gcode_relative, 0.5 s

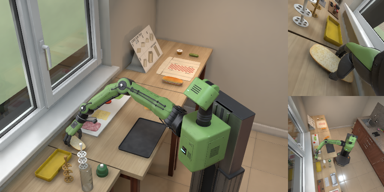R 475 -613 18, 3 -14 -99, 98 21 0, 62, tips 15 9 124, 24 86 126, 6 86 126, -10 40 65. Base. Camera 891 796 1281, -45 -70 -55, -85 53 2

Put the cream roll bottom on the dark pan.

G91 G1 X-5.1 Y8.1 Z19.9 A2.2 B1.5 C9.8 S45.4
M100 (index) 0.1 -1.2 0.0
M100 (middle) 0.0 -1.1 -0.8
M100 (ring) 0.0 1.1 -3.0
